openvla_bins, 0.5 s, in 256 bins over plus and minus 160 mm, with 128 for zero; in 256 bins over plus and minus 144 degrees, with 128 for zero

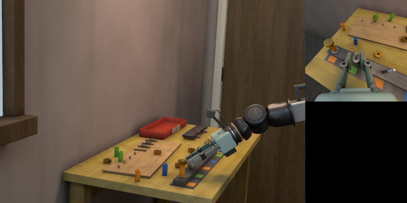R 119 176 1372, -84 54 1, -9 -17 98, 21. Camera 1220, 4 -99 -17

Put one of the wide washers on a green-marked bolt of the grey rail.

128 132 128 128 128 128 30
